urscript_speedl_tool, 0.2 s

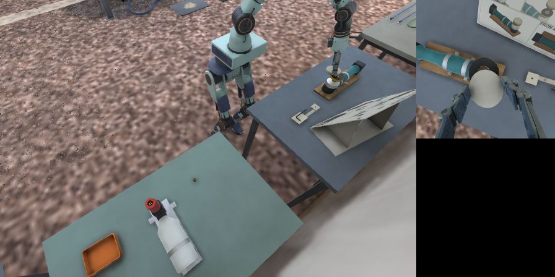R 683 695 871, 30 94 -12, -36 -1 -93, 68. Base. Camera 1690, -2 86 52, 100 2 0

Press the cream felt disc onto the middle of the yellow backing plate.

speedl(in_tool([0.000, 0.000, 0.000, 0.00, 0.00, 0.00]), a=5)
rq_move(136)
set_base([0.000, 0.000, 0.00])
